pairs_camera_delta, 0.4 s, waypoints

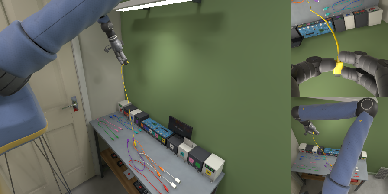R -151 -244 1051, 32 72 62, -43 -48 77, 6, tips 0 -18 160, 15 7 163, -15 14 161. Base. Camera 814, 1 -91 -41

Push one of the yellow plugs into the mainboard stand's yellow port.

position x=+2 y=+1 z=+1 rotation rx=+0.1 ry=-0.1 rz=+0.2 grip=-6 thumb thumb_x=+0 thumb_y=+22 thumb_z=-15 index index_x=+0 index_y=-21 index_z=-15 middle middle_x=+0 middle_y=-19 middle_z=-11 | base forward=+0 left=+0 turn_left=+0.0
